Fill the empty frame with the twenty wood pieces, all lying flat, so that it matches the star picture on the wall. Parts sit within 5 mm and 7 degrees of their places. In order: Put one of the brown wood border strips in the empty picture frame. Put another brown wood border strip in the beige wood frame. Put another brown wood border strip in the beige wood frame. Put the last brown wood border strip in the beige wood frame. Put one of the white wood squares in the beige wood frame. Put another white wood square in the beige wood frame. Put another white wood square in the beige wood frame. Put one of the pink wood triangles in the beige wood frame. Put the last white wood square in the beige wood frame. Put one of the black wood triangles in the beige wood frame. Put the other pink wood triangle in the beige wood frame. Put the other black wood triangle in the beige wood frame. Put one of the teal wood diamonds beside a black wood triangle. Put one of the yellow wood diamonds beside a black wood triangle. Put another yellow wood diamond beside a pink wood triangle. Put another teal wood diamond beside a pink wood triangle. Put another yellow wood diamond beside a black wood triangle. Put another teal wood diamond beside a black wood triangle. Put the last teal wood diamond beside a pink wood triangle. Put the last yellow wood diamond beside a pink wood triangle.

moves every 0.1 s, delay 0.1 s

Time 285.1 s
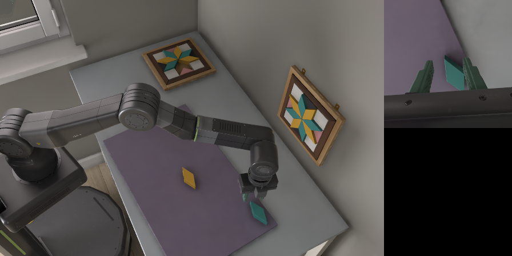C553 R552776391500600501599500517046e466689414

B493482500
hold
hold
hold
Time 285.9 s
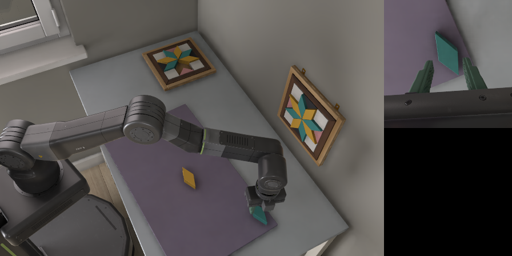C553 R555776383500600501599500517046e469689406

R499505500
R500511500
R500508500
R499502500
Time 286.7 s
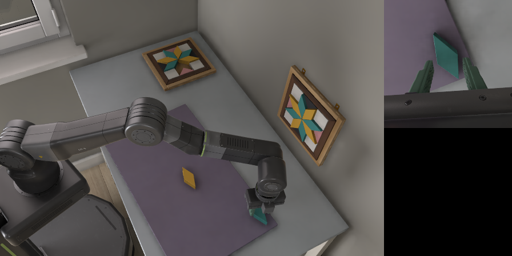C553 R555779383500600500599500517046e470691406

R497507500
R498508500
R499505500499500499500
hold
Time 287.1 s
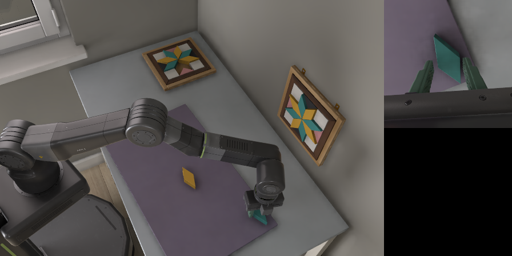C553 R555783383500600500599500517046e471691406

hold
R498499500500500500460
R499499500500500500460
R499498500500500500460
hold
R498499500500500500460
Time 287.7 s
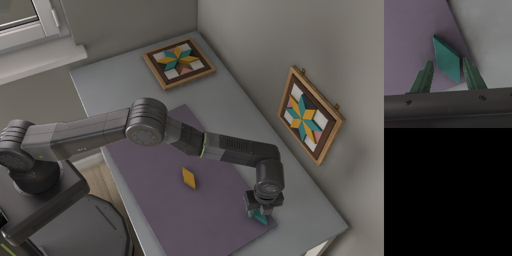C553 R555783383500600500599500517040e471691406

hold
hold
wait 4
R498485503
R496473509
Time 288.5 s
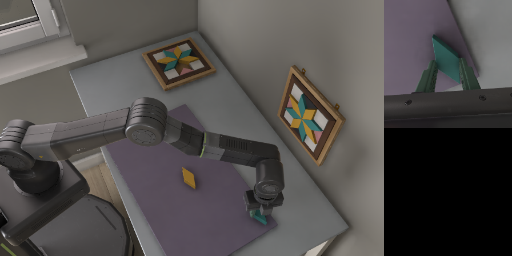C553 R555782383500600500599500517034e470691406

R488475530500499500500
R480486553500497500500
R477493566500496500500
R476497566500497500500
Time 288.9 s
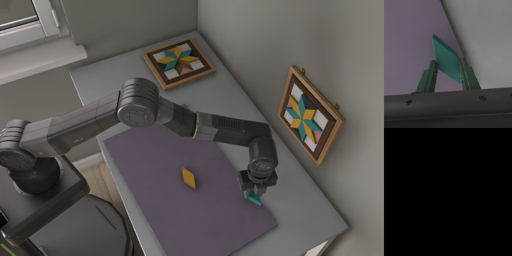C553 R549774399500600499598500520034e466680413

R476500565500497500500
R476499566501496500500
R476498566501496500500
R476499565500497500500
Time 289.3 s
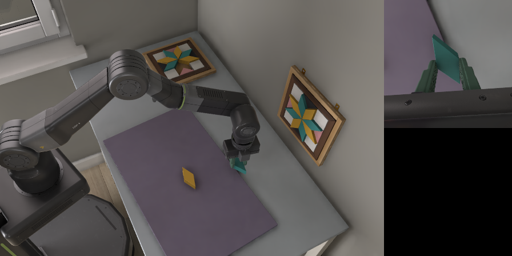C553 R539774428501600500597500525034e459670428

R476499566500497500500
R476499566500497500500
R476499566500496500500
R476499565501496501500
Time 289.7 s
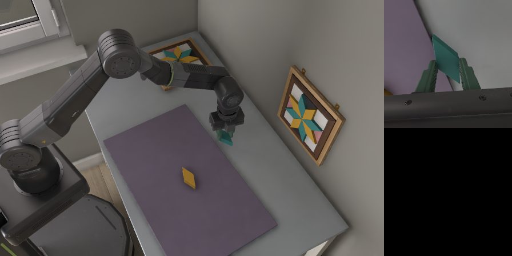C553 R529774456501600499596500529034e452666443

R476498565501497501500
R476499565500497500500
R476500566500496500500
R476499566501496500500
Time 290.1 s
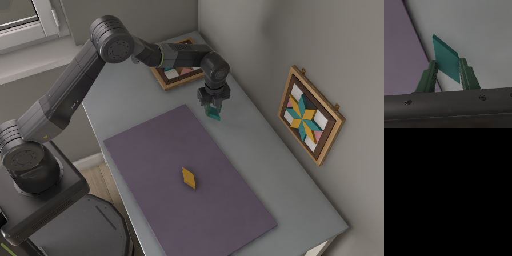C553 R518774485500600499594500534034e445666457

R476499566501497500500
R476499566500497500500
R476499565500497500500
R476499565501497500500
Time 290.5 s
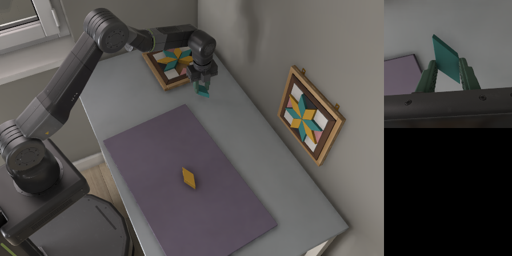C553 R508774514500600499592501539034e438670472

R477499565501496500500
R477500564500496500500
R479500557500497500500
R483500547501498500500
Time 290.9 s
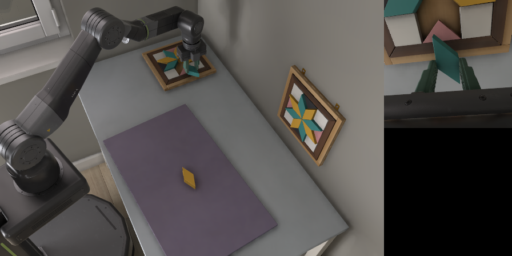C553 R498774542500600499590501544034e432679486

R488500532501498500500
R493501519
R497501508
hold
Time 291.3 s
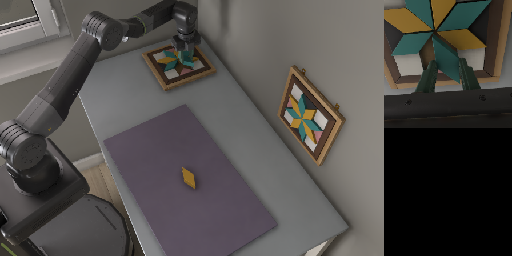C553 R493775555500600499589500546034e429688494

hold
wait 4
R500499498
hold
hold
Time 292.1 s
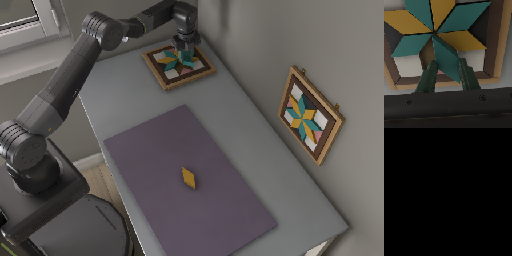C553 R493775555500600499589500546034e429688494

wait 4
R499502499
R499504498
R499506498
R500506499
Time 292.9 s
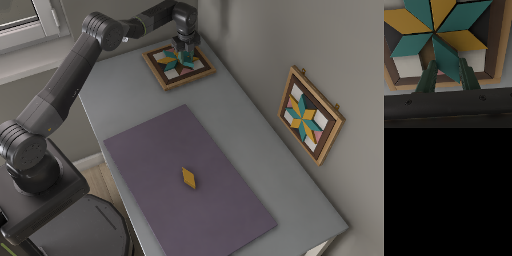C553 R493776554500600499589500546034e429689494

R499505501
R498504502
R497504501
R499505500
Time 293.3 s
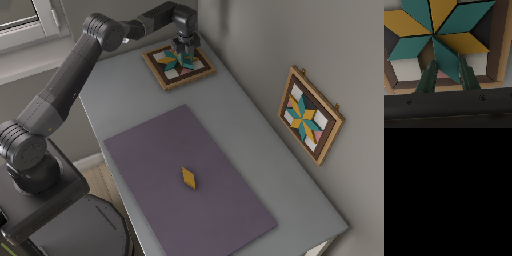C553 R493778555500600499589500546034e429690495

R501507498
R503508497
R502505497
hold
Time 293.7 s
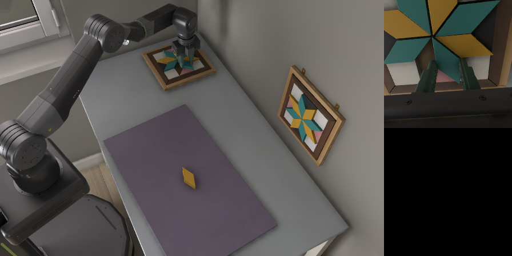C553 R493782555500600499589500546034e429692495

hold
R500499499500500500510
R500499499500500500506
hold
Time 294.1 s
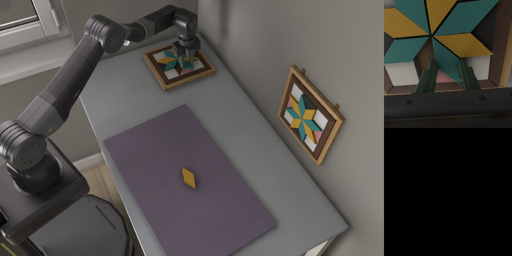C553 R494782554500600499589500546034e430692495

hold
hold
hold
hold
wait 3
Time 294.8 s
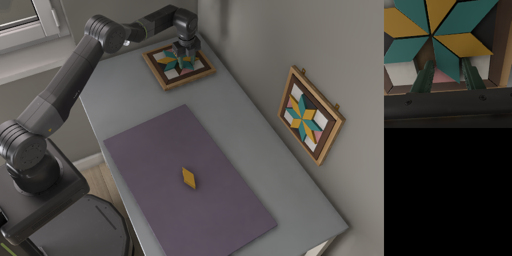C553 R494782554500600499589500546040e430692495

hold
hold
R499488495
R499478488
R500480467501502499500
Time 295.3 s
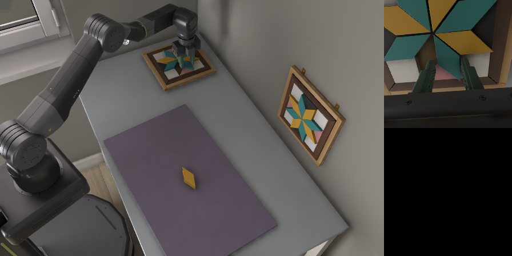C553 R494779553500600499589500546040e429690494

R501492446500504500506
R501497436500504500500
R501499436500504500500
R501499436500505500500
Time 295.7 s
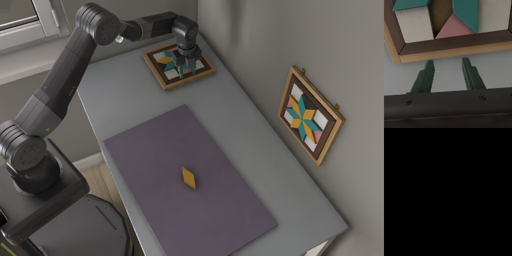C553 R494776531501600500591499541046e429673483

R501499436500505500500
R500499436500504500500
R500499436499504500500
R501499436499504501500
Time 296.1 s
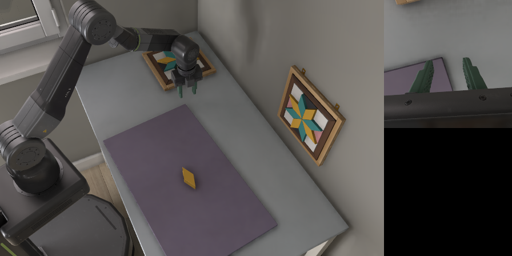C553 R495776503501600501594499535046e431660469

R501499436500504500500
R501499437500504500500
R500499437499504500500
R500499437499505500500
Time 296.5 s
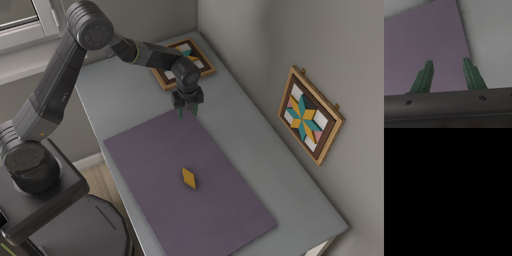C553 R496776475500600501596500529046e433653456

R500499436500505500500
R500500436500504500500
R501499436499504500500
R501499437499504500500
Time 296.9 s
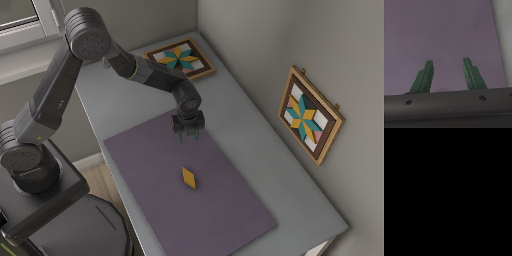C553 R497776448500600501597500523046e435648442

R500499439499504500500
R499501445499504500500
R500503455500503500500
R500507470500502500500
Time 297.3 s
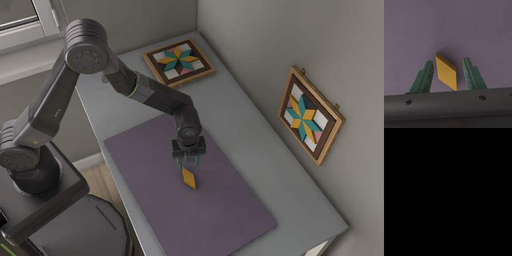C553 R497776422500600500599500517046e437647428

R499508484
R499505494
hold
hold
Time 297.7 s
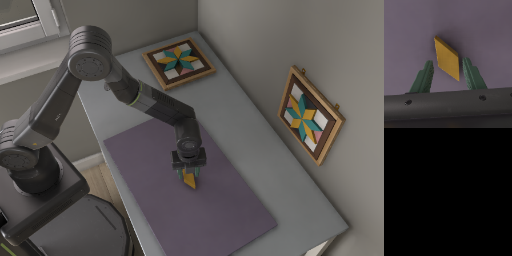C553 R498779416500600501599500516046e440648424

hold
hold
hold
R498499502
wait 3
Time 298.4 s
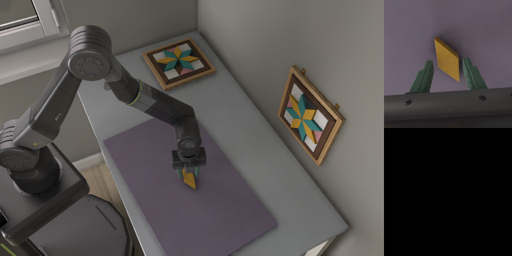C553 R498779417500600500599500516046e440648424

R498505500
R498509500500500500460
R499506500500500500460
R499501500500500499460
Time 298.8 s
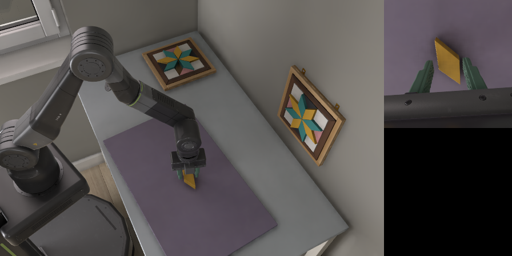C553 R497781416500600500599500516046e441649424

hold
R499499500500500500463
hold
R499499500
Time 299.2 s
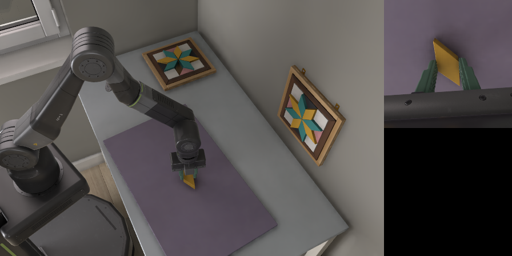C553 R497782416500600500599500516034e441650424

hold
hold
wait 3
R499486503
R498474510500501500500
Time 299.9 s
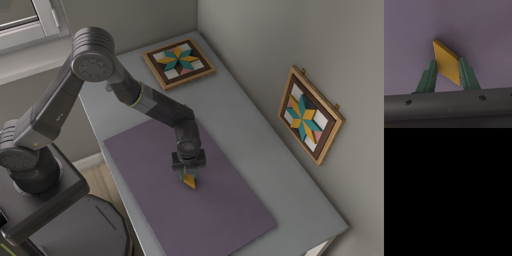C553 R497781416500600500599500516034e441650424

R496477532500503500500
R494489556500505500500
R493497569500507500500
R493499570500507500500
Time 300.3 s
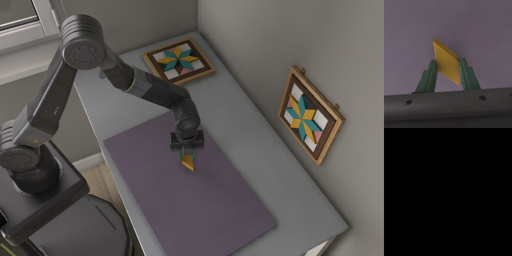C553 R496774434500600500599500510034e435645431

R493499569501507500500
R493499569501507500500
R493500569501507500500
R493500569501506500500
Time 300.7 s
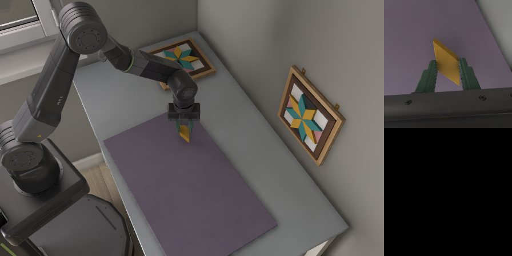C553 R493774464500600500600500499034e431647446

R494499569501506500500
R494499569501507500500
R494499569501507500500
R493499569500507500500
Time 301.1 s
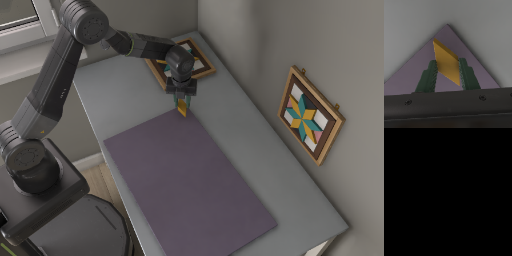C553 R490774494500600500599500489034e428652461

R493499569500507500500
R494500569501506500500
R494500568501506500500
R494499566501507500500
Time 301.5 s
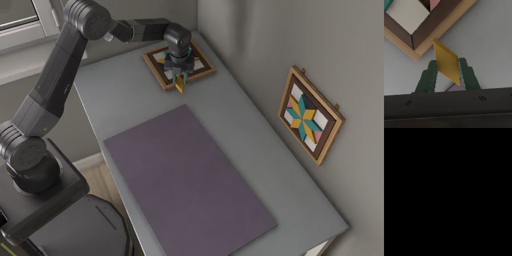C553 R487774524500600500598500480034e426662476

R494499559501506499500
R495499550501505499500
R497500534501503500500
R498502520501502500500
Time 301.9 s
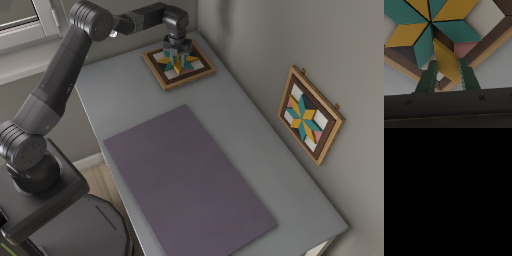C553 R485774549501600500596499471034e424675489

R499501508
hold
hold
hold
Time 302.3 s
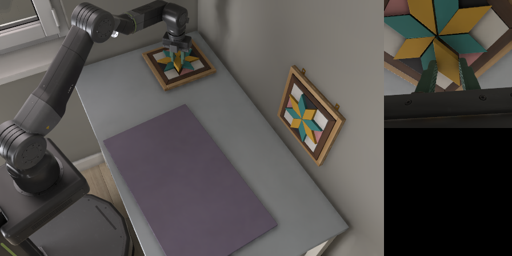C553 R485774552501600501595500470034e423678492

hold
hold
R501499498
hold
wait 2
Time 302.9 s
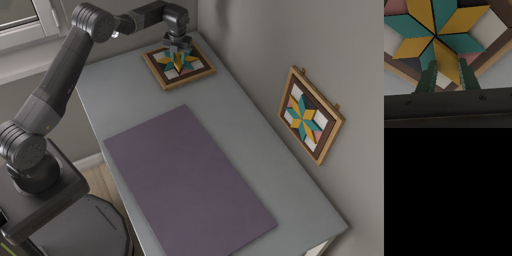C553 R485774552501600501595500470034e424678492

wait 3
R500501497
R501504495500499500500
R501505496
R500506499
R499505502
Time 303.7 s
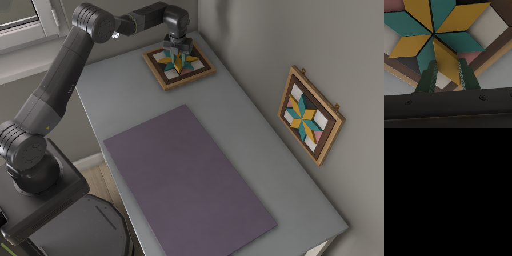C553 R485776551500600501596500471034e424679492

R499504505
R499503504
R499505500
R500505497
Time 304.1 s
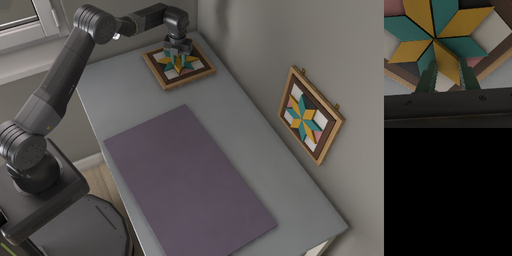C553 R485778552500600500596500471034e424681493

R500505496
R500502496
R500500498
R500499499
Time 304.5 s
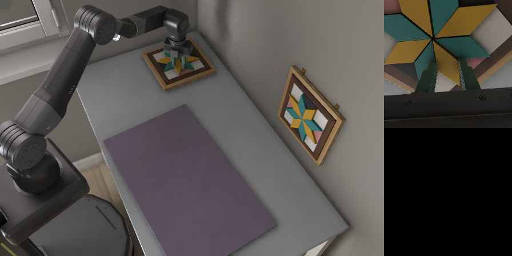C553 R485781551500600501596500471034e425681493

hold
R500499499500500500510
R500499499500500500506
hold
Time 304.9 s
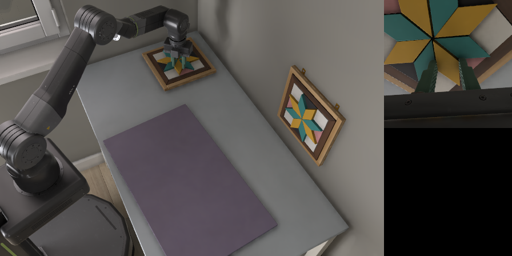C553 R485781552500600501596500471034e425681493

hold
R499499499
hold
hold
hold
